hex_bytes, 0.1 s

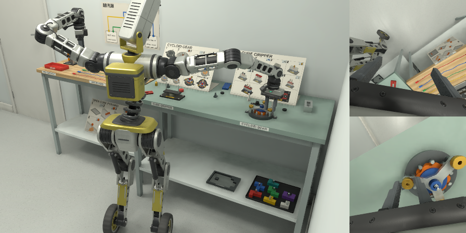R 527 713 1593, 0 100 0, -75 0 66, 33. L -578 461 1951, 0 100 0, -18 0 98, 110. Base. Camera 778, 0 43 90, 100 0 0

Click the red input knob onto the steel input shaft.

8008007E4800800800A5A800800800800800800000800800800
